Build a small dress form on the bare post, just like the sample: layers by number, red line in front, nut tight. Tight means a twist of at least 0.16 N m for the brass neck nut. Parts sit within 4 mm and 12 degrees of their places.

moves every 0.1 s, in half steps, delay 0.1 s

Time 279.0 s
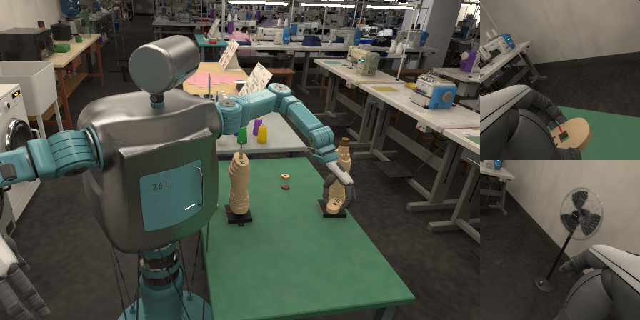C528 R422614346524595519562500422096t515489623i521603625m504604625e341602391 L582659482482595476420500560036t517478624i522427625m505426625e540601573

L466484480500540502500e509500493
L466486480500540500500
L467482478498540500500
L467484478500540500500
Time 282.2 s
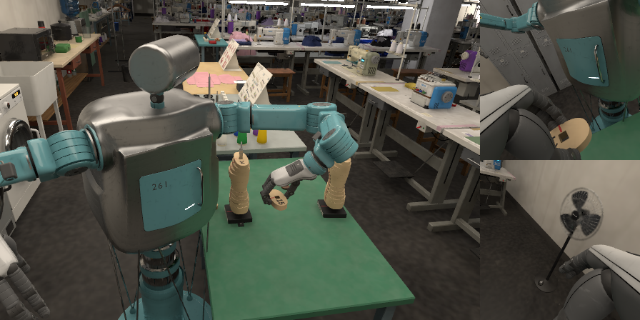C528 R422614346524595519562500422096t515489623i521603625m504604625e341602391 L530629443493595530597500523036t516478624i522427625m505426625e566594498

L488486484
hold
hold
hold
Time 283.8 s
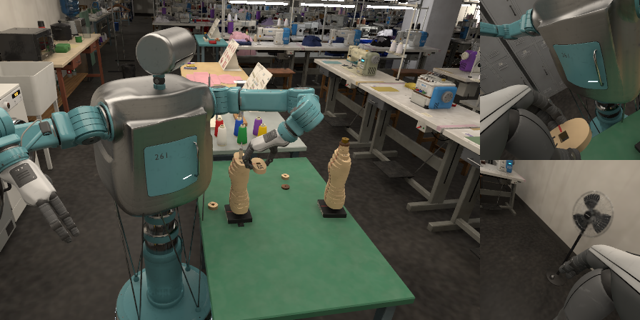C528 R412614399524595519563500422096t515489623i521603625m504604625e331602443 L518627493494595530598500519036t516478624i522427625m505426625e556593548

B446530500
B450527500
B455524500
B462520500
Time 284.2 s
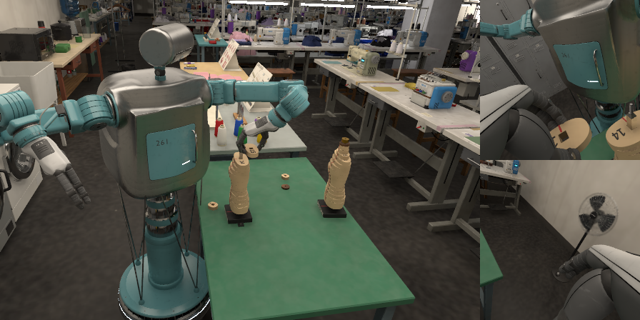C528 R408614424524595519563500422096t515489623i521603625m504604625e327602468 L514627518494595530598500519036t516478624i522427625m505426625e551593573

B470516500
B478511500
B488507500
hold
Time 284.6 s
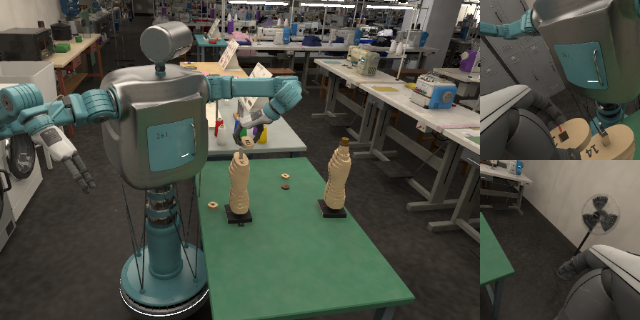C528 R405614435524595519563500422096t515489623i521603625m504604625e324602479 L511627529494595530598500519036t516478624i522427625m505426625e549593585

hold
hold
hold
hold
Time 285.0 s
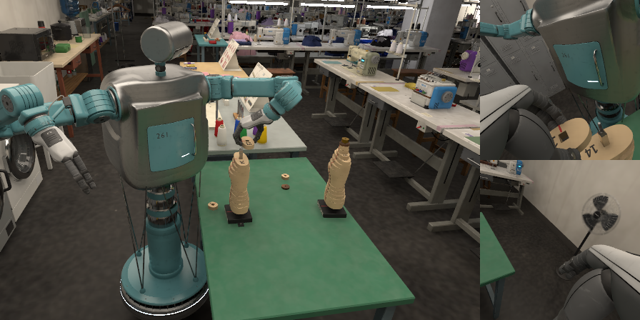C528 R406614435524595519563500422096t515489623i521603625m504604625e325602479 L512627529494595530598500519036t516478624i522427625m505426625e549593584

hold
hold
hold
L493500521
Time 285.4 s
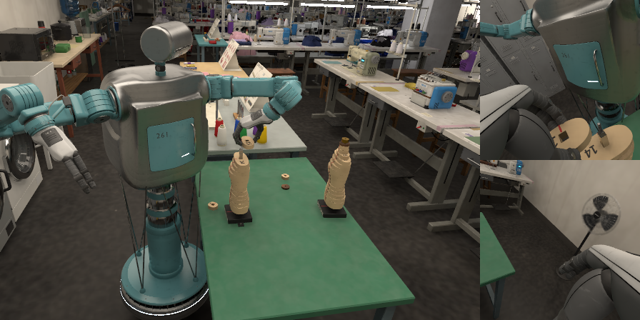C528 R406614435524595519563500422096t515489623i521603625m504604625e325602479 L512627529494595530598500519036t516478624i522427625m505426625e549593584

L487500543498500498500
L483502554496500498500
L483502552496500498500
L485504540498500498500
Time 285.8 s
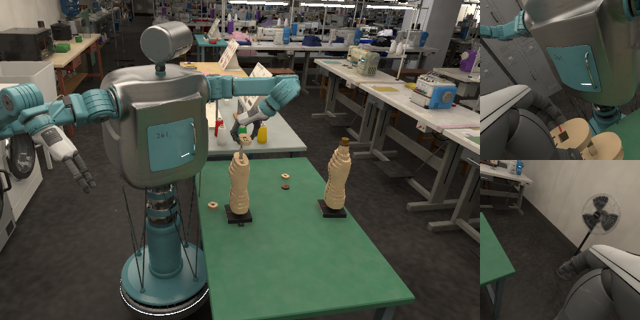C528 R406614435524595519563500422096t515489623i521603625m504604625e325602479 L509627539496596528598499519036t516478624i522427625m505426625e551594594

L491506527
L494510515
L499516508
L499526504
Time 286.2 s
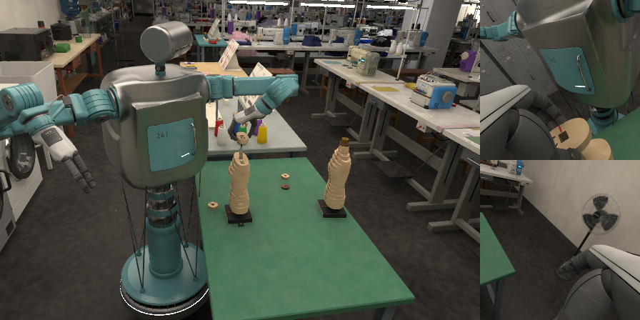C528 R406614435524595519563500422096t515489623i521603625m504604625e325602479 L507629543496596528598498519036t516478624i522427625m505426625e552595598

L500534500e500506500
L500536500
L500536500i498520495m501512496
L500538500
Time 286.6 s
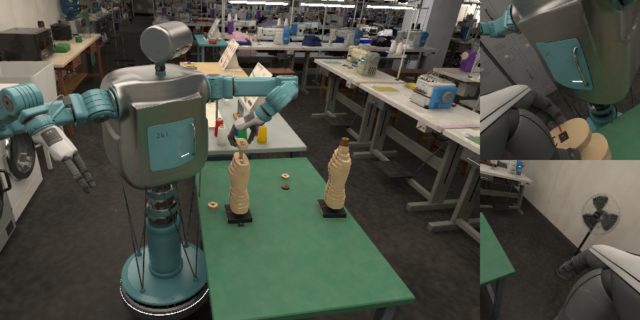C528 R406614435524595519563500422096t515489623i521603625m504604625e325602479 L507637543496596528598498519036t516478624i521427625m505426625e552597598

L500538500
L500538500
L500536500
L500530500
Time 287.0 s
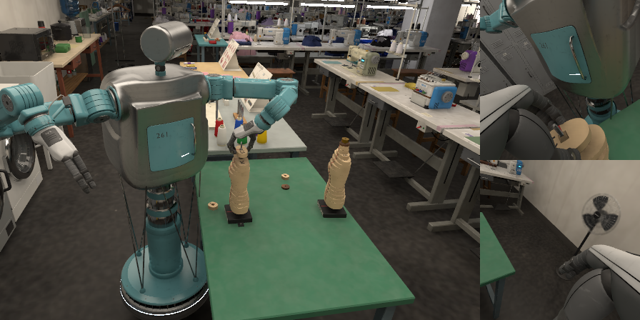C528 R406614435524595519563500422096t515489623i521603625m504604625e324602479 L507645543496596528598498519036t516478624i520427625m505426625e552601598

L500520500
L500512500
L500508500
hold
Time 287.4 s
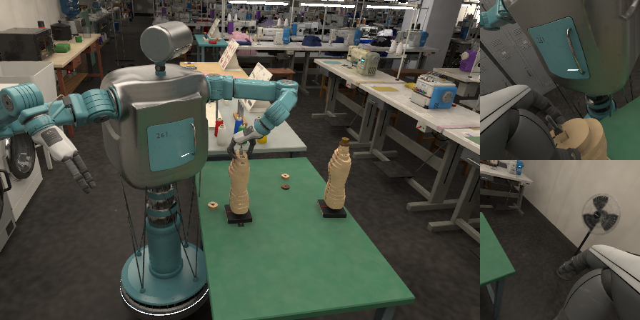C528 R406614435524595519563500422096t515489623i521603625m504604625e324602479 L507648543496596528598498518036t516478624i520427625m505426625e552602598

L500502500
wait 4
L500502498
hold
hold
hold
Lt500484496i500510498m500506498
Lt499500500i500501500m500501500
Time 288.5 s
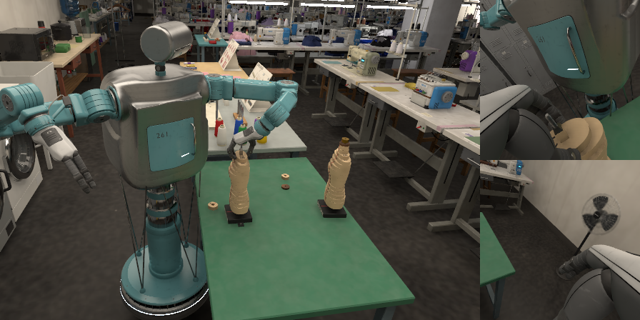C528 R406614435524595519563500422096t515489623i521603625m504604625e324602479 L507648543496596528598499518036t516478624i520427625m505426625e552602598

Lt500501500i500499500m500499500
Lt500501500i500498500m500498500
Lt500501500i500498500m500497500
Lt500502500i500497500m500497500
Lt500510500i500492500m500490501
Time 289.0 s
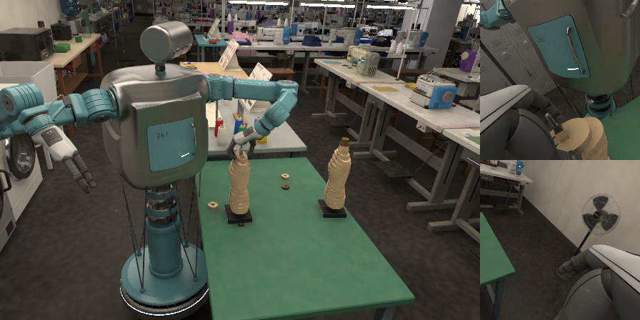C528 R406614435524595519563500422096t515489623i521603625m504604625e325602479 L507648542496596528598498519042t516481624i520424625m505424625e552602598

Lt499511500i500491500m499489501
Lt499508500i500494500m499493500
Lm499499500
Li501500500
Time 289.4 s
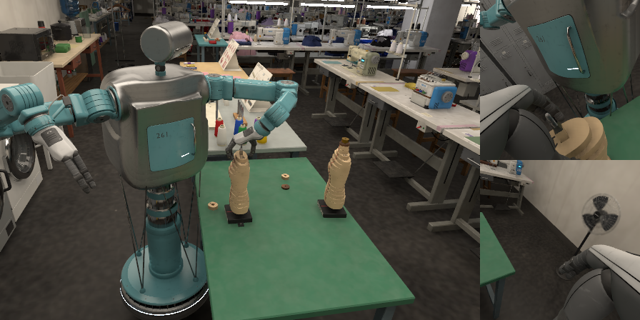C528 R406614435524595519563500422096t515489623i521603625m504604625e325602479 L507648542496596528598498519060t515491624i521416625m504415625e552602598

Lm500501500
L501492494
L504476486
L505464472
L507462459e495478459
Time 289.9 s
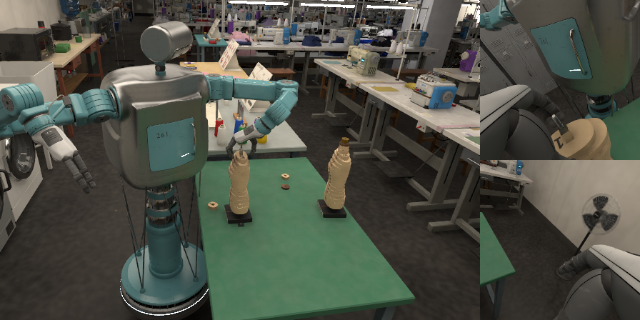C528 R406614435524595519563500422096t515489623i521603625m504604625e325602479 L508644540496596528598498519060t515491624i521416625m504416625e552601596

L501470458498500500500
L492476467494500499500
L490484481494498499500
L495494491
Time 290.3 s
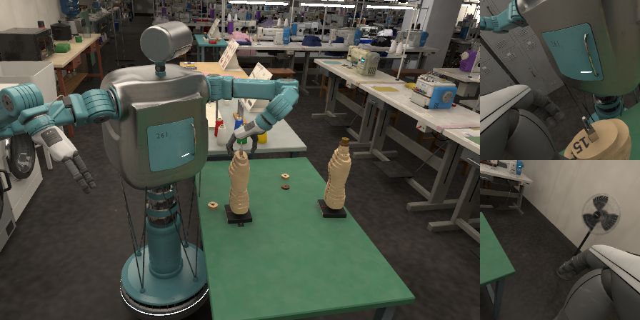C528 R406614435524595519563500422096t515489623i521603625m504604625e325602479 L507639533496597526598499519060t515491624i521416625m504416625e551598590

L498500498
hold
L500500500
B500500501
B497499507
